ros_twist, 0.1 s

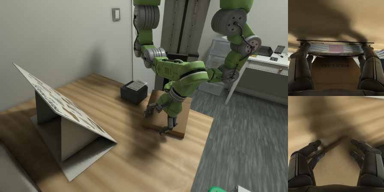R 460 -58 59, -2 -37 -93, -53 -79 32, 75, tips 18 -46 147, 18 46 147, -18 46 147, -18 -41 146. L 328 -14 28, 78 -7 -63, 10 100 0, 126, tips 19 74 147, 18 -74 146, -18 -74 147, -18 74 147. Base. Camera 872 -38 468, -81 -16 -56, -21 98 3

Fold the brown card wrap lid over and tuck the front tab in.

right_twist: {linear: {x: 0.000, y: 0.000, z: 0.000}, angular: {x: 0.00, y: 0.00, z: 0.00}}
right_gripper: {position: 0.075}
right_thumb: {thumb_x: 0.000, thumb_y: 0.000, thumb_z: 0.000}
right_index: {index_x: 0.000, index_y: 0.000, index_z: 0.000}
right_middle: {middle_x: 0.000, middle_y: 0.000, middle_z: 0.000}
right_ring: {ring_x: 0.000, ring_y: -0.011, ring_z: 0.001}
left_twist: {linear: {x: 0.000, y: 0.000, z: 0.000}, angular: {x: 0.00, y: 0.00, z: 0.00}}
left_gripper: {position: 0.126}
left_thumb: {thumb_x: 0.000, thumb_y: 0.000, thumb_z: 0.000}
left_index: {index_x: 0.000, index_y: 0.000, index_z: 0.000}
left_middle: {middle_x: 0.000, middle_y: 0.000, middle_z: 0.000}
left_ring: {ring_x: 0.000, ring_y: 0.000, ring_z: 0.000}
cmd_vel: {linear: {x: 0.000, y: 0.000}, angular: {z: 0.00}}
